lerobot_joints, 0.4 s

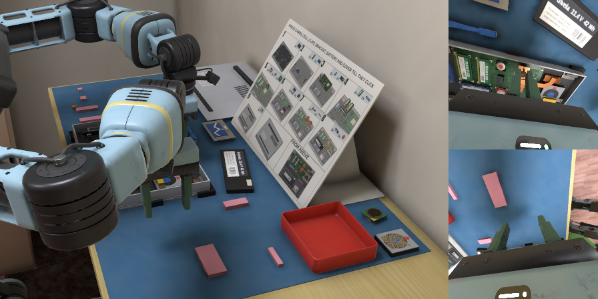R joints 143 59 -105 121 -80 87 -30, 439 -268 95, 1 -1 -100, -100 -1 -1, 60. L joints 125 13 -93 81 -86 89 69, 547 23 59, 0 0 -100, 1 -100 0, 11. Torso joints 342. Base. Camera 229 -1154 734, 29 82 -50, 94 -33 1
{"right_j1.pos": 142.5, "right_j2.pos": 58.6, "right_j3.pos": -105.2, "right_j4.pos": 121.4, "right_j5.pos": -79.9, "right_j6.pos": 87.0, "right_j7.pos": -29.7, "right_grip.pos": 54, "left_j1.pos": 125.4, "left_j2.pos": 12.8, "left_j3.pos": -92.8, "left_j4.pos": 81.2, "left_j5.pos": -86.0, "left_j6.pos": 88.9, "left_j7.pos": 68.9, "left_grip.pos": 10, "t1.pos": 341.6, "forward.pos": 0.0, "left.pos": 0.0, "turn_left.pos": 0.0}

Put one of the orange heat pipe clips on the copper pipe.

{"right_j1.pos": 142.5, "right_j2.pos": 58.6, "right_j3.pos": -105.2, "right_j4.pos": 121.4, "right_j5.pos": -79.9, "right_j6.pos": 87.0, "right_j7.pos": -29.7, "right_grip.pos": 54, "left_j1.pos": 125.2, "left_j2.pos": 12.7, "left_j3.pos": -92.8, "left_j4.pos": 81.1, "left_j5.pos": -86.2, "left_j6.pos": 88.6, "left_j7.pos": 68.9, "left_grip.pos": 0, "t1.pos": 341.6, "forward.pos": 0.0, "left.pos": 0.0, "turn_left.pos": 0.0}
